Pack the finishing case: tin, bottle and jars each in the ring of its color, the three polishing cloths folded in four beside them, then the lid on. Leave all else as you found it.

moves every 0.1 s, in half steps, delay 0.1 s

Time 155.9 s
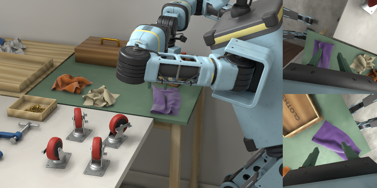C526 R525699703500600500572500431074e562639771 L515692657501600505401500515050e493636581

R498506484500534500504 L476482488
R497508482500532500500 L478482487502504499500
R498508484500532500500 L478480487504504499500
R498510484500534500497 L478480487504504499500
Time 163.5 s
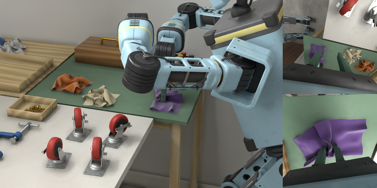C526 R523721690500600500491500400025e552651759 L499676647504599516404500526050e499634562

hold
R500508500500500500494
hold
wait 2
R502508499499500498494
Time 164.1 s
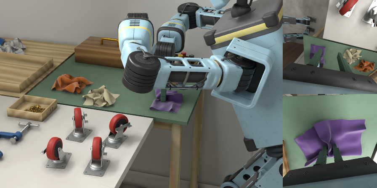C526 R523721690500600500491500400020e552651759 L499676647504599516404500526050e499634562

hold
hold
hold
R502508501500500500495
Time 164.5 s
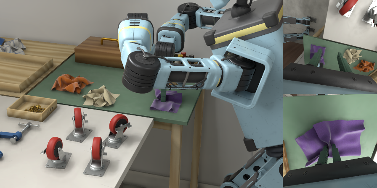C526 R523721690500600500491500400015e552651759 L499676647504599516404500526050e499634562

hold
hold
hold
R502508499499500498496
hold
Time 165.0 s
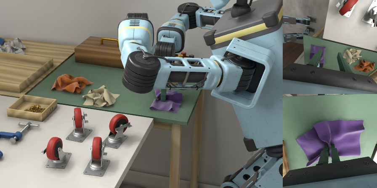C526 R523721690500600500491500400006e552651760 L499676647504599516404500526050e499634562

hold
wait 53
R501496502500502500500e501490502
R501482502
R501464502
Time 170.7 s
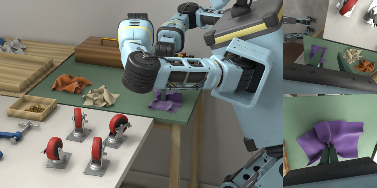C526 R523721690500600500490500400004e552650760 L498676647504599516404500526050e499634562

R499452502500502500495
R499450504
R499450504500502500500
R500450506500504500500
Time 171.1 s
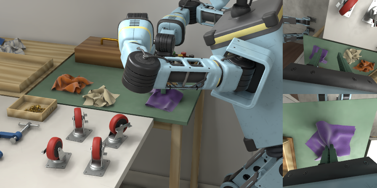C526 R523712691500600500489500401003e553645761 L498676647504599516404500526050e499634562

R501450510 L500500500
R500452515502506499500e511466511
R499456521502508499500
R502460529499510498500
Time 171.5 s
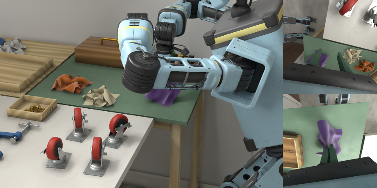C526 R523701693500600500486500401003e555639762 L498676647504599516404500526050e499634562

R504466536499512498500
R503470541500514500500
R503472541500514500500
R503474543500516500500
